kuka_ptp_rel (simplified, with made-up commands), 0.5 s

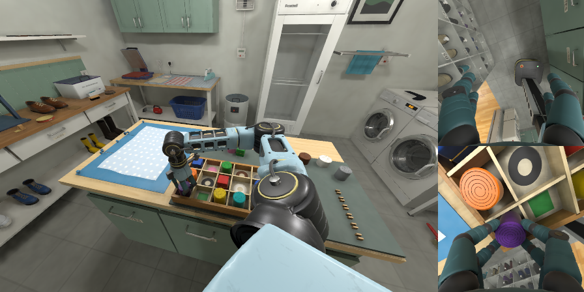R joints 57 71 -64 114 -102 89 51, 421 -309 75, 0 0 -100, -98 18 0, 31, tips 19 -25 130, 19 23 130, -19 23 130, -19 -24 131. L joints 134 67 -103 111 -63 109 -43, 383 286 339, 0 0 -100, 0 -100 0, 112, tips 19 66 131, 19 -66 131, -19 -66 131, -19 66 131. Torso joints 731. Base. Head -57 38. Camera 100 -73 583, 42 -66 -62, -84 -54 0

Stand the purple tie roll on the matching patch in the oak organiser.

R: PTP_REL {A1 0.00, A2 -0.04, A3 -0.03, A4 -0.07, A5 -0.02, A6 -0.03, A7 -0.02}
R: GRIP(38.2)
R: SET_thumb({thumb_x 0.9, thumb_y -12.8, thumb_z 2.1})
R: SET_index({index_x 0.0, index_y 21.2, index_z 5.3})
R: SET_middle({middle_x 0.0, middle_y 21.2, middle_z 5.7})
R: SET_ring({ring_x 0.0, ring_y -23.6, ring_z 6.3})
L: PTP_REL {A1 -0.02, A2 -0.05, A3 -0.01, A4 -0.05, A5 0.00, A6 -0.01, A7 -0.01}
